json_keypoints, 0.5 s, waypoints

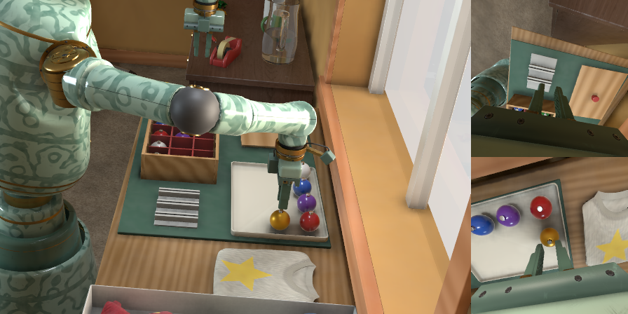R 551 -375 853, 0 0 -100, -28 -96 0, 24. L 510 239 958, 0 0 -100, 96 -28 0, 20. Base. Camera -31 -1631 1768, 29 81 -51, 95 -29 9
{"right": {"points": [550.8, -375.1, 972.7, 556.8, -354.3, 852.7, 544.4, -396.0, 852.7]}, "left": {"points": [510.7, 238.9, 1078.1, 529.8, 232.9, 958.1, 491.0, 244.3, 958.2]}, "base": [0.0, 0.0, 0.000]}

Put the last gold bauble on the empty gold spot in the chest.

{"right": {"points": [551.3, -375.1, 950.4, 557.4, -354.3, 830.4, 545.0, -396.1, 830.4]}, "left": {"points": [510.8, 239.0, 1078.1, 529.9, 233.0, 958.0, 491.1, 244.4, 958.1]}, "base": [0.0, 0.1, 0.000]}
